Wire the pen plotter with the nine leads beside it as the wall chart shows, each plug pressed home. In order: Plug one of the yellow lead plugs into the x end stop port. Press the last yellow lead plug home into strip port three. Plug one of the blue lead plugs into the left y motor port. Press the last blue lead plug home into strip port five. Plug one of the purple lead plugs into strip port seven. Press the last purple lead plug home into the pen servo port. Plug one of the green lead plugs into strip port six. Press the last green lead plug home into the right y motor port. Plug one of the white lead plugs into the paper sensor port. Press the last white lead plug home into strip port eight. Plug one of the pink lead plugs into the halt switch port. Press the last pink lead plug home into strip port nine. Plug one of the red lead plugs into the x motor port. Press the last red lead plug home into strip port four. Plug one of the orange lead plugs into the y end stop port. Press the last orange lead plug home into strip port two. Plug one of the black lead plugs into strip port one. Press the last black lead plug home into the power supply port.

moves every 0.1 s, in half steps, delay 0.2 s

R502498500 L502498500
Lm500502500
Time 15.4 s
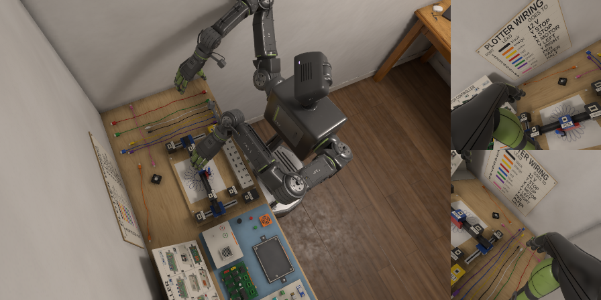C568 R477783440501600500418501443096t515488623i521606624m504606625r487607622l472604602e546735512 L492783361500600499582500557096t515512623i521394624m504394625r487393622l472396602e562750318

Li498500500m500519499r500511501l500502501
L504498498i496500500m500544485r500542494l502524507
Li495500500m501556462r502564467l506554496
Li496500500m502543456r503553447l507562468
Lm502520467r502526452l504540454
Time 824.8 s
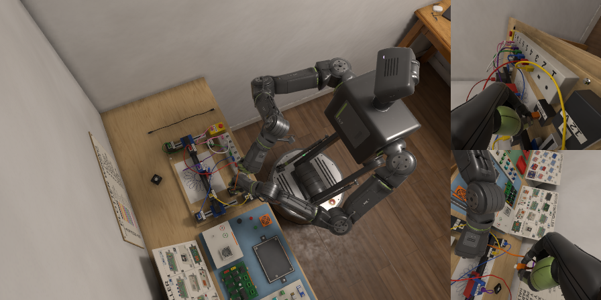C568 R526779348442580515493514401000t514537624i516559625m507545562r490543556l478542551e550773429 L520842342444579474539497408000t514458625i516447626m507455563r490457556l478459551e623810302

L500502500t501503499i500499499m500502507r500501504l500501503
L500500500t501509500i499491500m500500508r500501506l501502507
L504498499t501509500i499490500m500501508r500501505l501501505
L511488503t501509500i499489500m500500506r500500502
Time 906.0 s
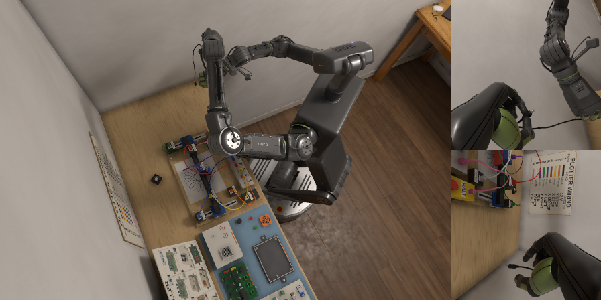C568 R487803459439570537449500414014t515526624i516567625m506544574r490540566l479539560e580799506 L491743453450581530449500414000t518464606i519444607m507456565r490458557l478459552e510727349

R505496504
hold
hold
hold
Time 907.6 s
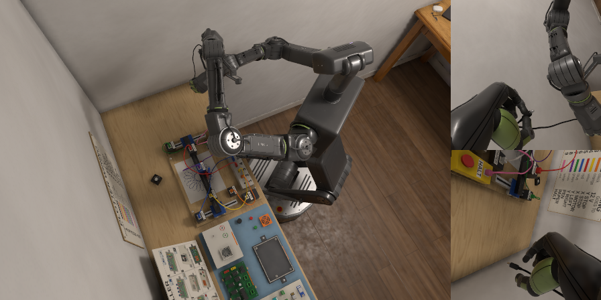C568 R478808458445563555451529418012t515528624i515566625m506544574r490540566l478539560e570791498 L491743453450581530449500414000t518464606i519444607m507456565r490458557l478459552e510727349

hold
hold
R506500500499500504500t500504500i500496500
R509500499498500506500t500504499i500497499r500500499l500500499
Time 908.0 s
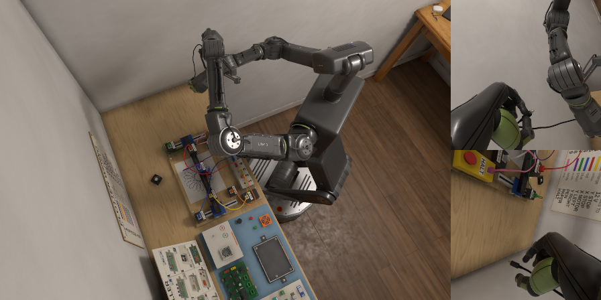C568 R477808459446563556451531418012t515528624i515566625m506544574r490540566l478539560e569790497 L491743453450581530449500414000t518464606i519444607m507456565r490458557l478459552e510727349

Rt500504500i500497500
Rt500504500i501496500l501500500
Ri500498501
Rt500503500i500496500r500500501
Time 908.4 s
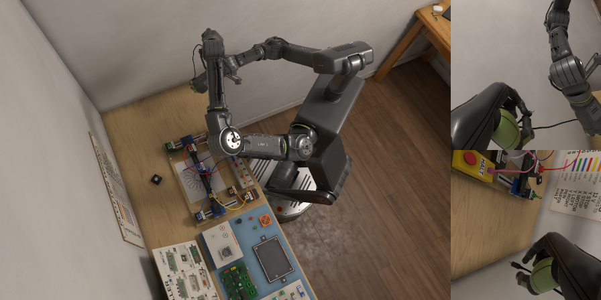C568 R478808459444562555451529418007t515531624i515563625m506544574r490540566l478539559e570792498 L491743453450581530449500414000t518464606i519444607m507456565r490458557l478459552e510727349

Rt500504500i500496500
R504498501i501495500
Rt500504500i501496500
Rt500504500i501495500
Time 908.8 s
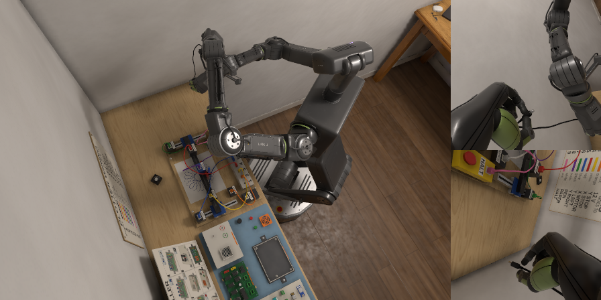C568 R478808459444562555451529418001t515535624i516559625m506544574r490540566l479539560e570792498 L491743453450581530449500414000t518464606i519444607m507456565r490458557l478459552e510727349

Ri500495500
Rt499504500i500495500
Rt499505500i500494499
Rt500506500i501494498
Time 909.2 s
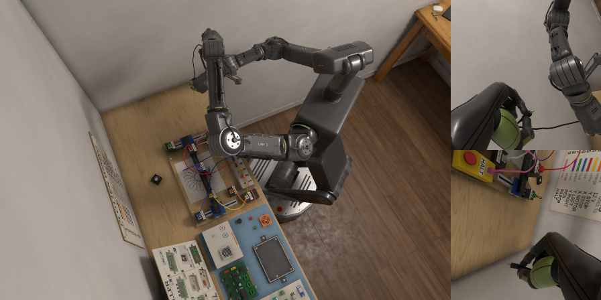C568 R478808459444562555451529418000t515538625i516554626m506544574r490540566l479539560e570792498 L491743453450581530449500414000t518464606i519444607m507456565r490458557l478459552e510727349

Rt500507499i501494498
Rt500505499i501497499
Rt500507497i501492497m500500499r500500499l500500499
Rt500506498i501492498m500500497r500500497l500500497
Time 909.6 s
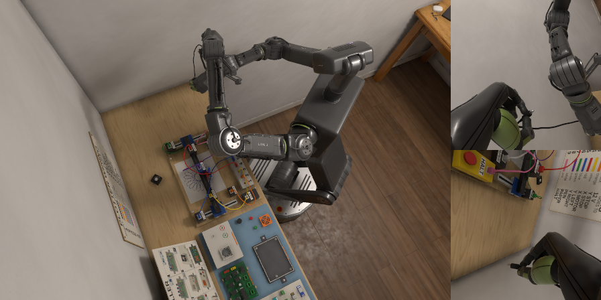C568 R478808459444562555451529418000t515541625i516554626m506544574r490540566l479539560e570792498 L491743453450581530449500414000t518464606i519444607m507456565r490458557l478459552e510727349

hold
Rm500500497r500500497
Rm500500497r500501498l500501498
Rr500501498
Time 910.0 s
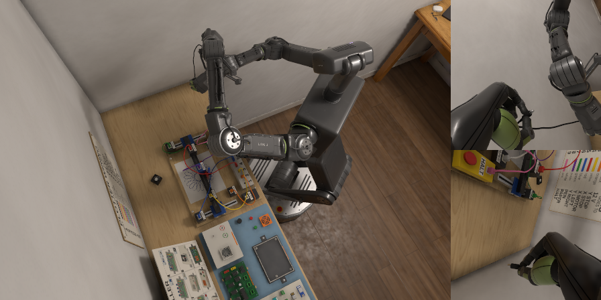C568 R478808459444562555451529418000t515541625i516553626m506544571r490540564l479539557e570792498 L491743453450581530449500414000t518464606i519444607m507456565r490458557l478459552e510727349

Rr500501498
Rm500500499l500500499
hold
hold
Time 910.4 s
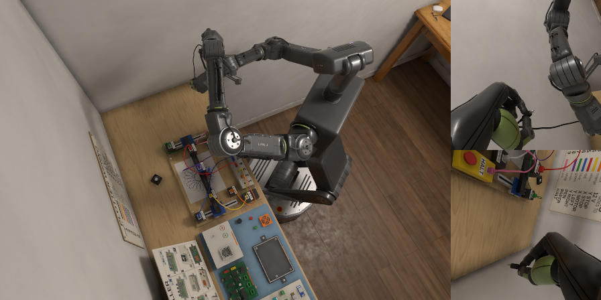C568 R478808459444562555451529418000t515541625i516553626m506544569r490541561l479540556e570792498 L491743453450581530449500414000t518464606i519444607m507456565r490458557l478459552e510727349

hold
Lt499497499i501504498
hold
hold
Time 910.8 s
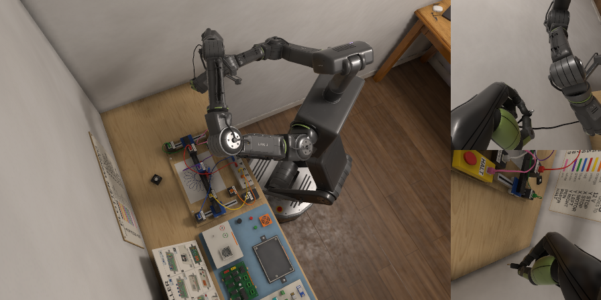C568 R478808459444562555451529418000t515541625i516553626m506544568r490541561l478540555e570792498 L491743453450581530449500414000t518464606i519444607m507456565r490458557l478459552e510727349

hold
hold
hold
hold
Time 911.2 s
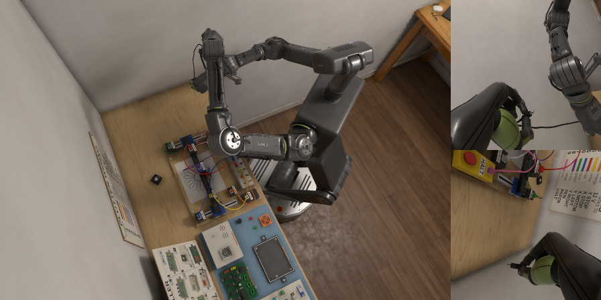C568 R478808459444562555451529418000t515541625i516553626m506544568r490541561l478540555e570792498 L491743453450581530449500414000t517464607i519444608m507456565r490458557l478459552e510727349

hold
hold
hold
hold
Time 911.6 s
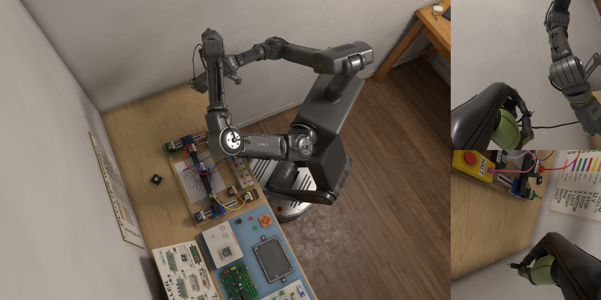C568 R478808459444562555451529418000t515541625i516553626m506544568r490541561l478540555e570792498 L491743453450581530449500414000t517464607i519444608m507456565r490458557l478459552e510727349

hold
hold
hold
hold
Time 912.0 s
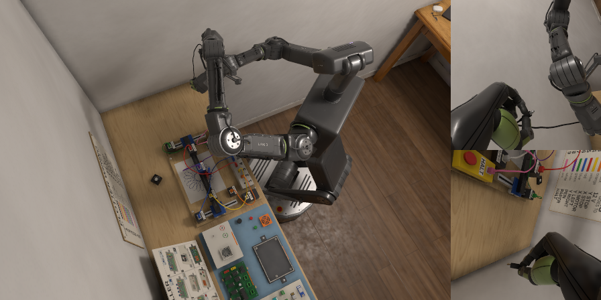C568 R478808459444562555451529418000t515541625i516553626m506544568r490541561l478540555e570792498 L491743453450581530449500414000t517464607i519444608m507456565r490458557l478459552e510727349

hold
Rt501506498
hold
hold
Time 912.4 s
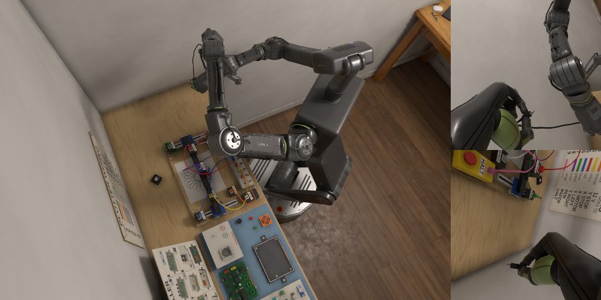C568 R478808459444562555451529418000t514541625i516553626m506544568r490541561l478540555e570792498 L491743453450581530449500414000t517464607i519444608m507456565r490458557l478459552e510727349

hold
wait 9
Lt501496498
hold
hold
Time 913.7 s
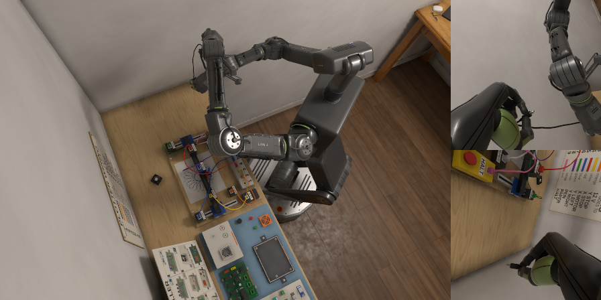C568 R478808459444562555451529418000t514540625i516553626m506544568r490541561l478540555e570792498 L491743453450581530449500414000t517464607i519444608m507456565r490458557l478459552e510727349

hold
R506496502 L501500498
R510494501 L495502496
R516490503498500499500 L488504492
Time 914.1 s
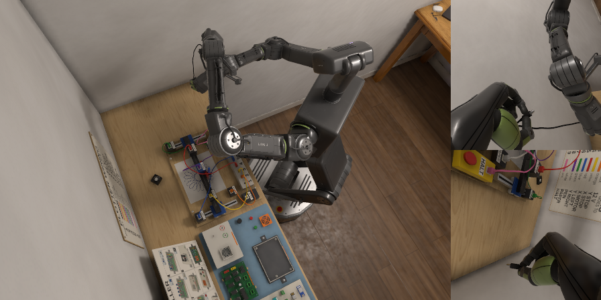C568 R478808459444562555451529418000t514540625i516553626m506544568r490541561l478540555e570792498 L491743453450581530449500414000t517464606i519444608m507456565r490458557l478459552e510727349

R520488505497500501500 L484508490501500503500
R523484506496500501500 L479512487
R525482507493500502500 L477518486501500503500
R529474508490500503500 L472522484501498503500e495516484
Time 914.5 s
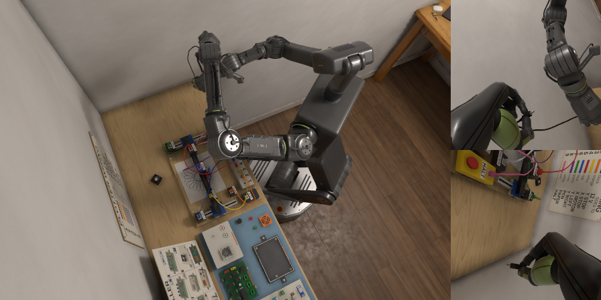C568 R481807459444562554451528417000t514540625i516552626m506544568r490541561l478540555e571792499 L487745451449580531449500414000t517464606i519444608m507456565r490458557l478459552e510729348

R533468509490502505500 L469530485502500505500e495518484
R535458508485502506500 L467538484502500505500
R536452506482500504500 L469548485502500505500
R534442505481500506500 L470556488504500508500
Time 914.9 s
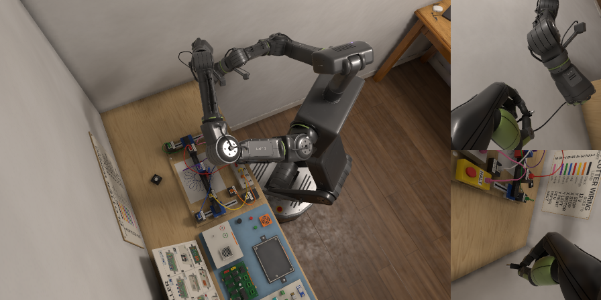C568 R486801461443565550450520416000t514540625i516552626m506544568r490541561l478540555e575792504 L480751447447579532449500414000t517464606i519444608m507456565r490458557l478459552e508733344

R532434505481502506500 L473564493506500508500
R531424502482502504500 L476574496505500510500e492536480
R530418500483500500500 L480582497507500511500e493534483
R526412498486500497500 L487588502507500511500
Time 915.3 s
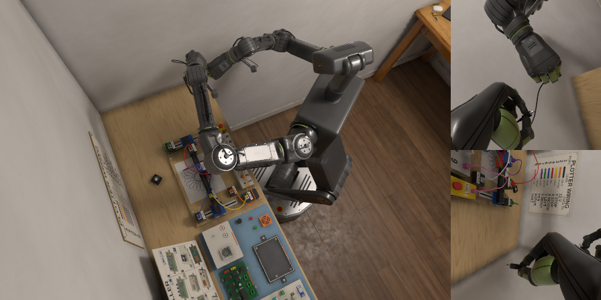C568 R493789461440569541449506414000t514540625i516552626m506544568r490541561l478540555e578791508 L473764445443575534449500414000t517464606i519444608m507456565r490458557l478459552e506741340

R520412496492500493500 L491590508507500511500
R515412493494500492500 L498588512507500511500
R509414492494500492500e482426492 L504586514507500511500e492526506
R504420493494500494500e489420494 L511578517505500510500e492518512
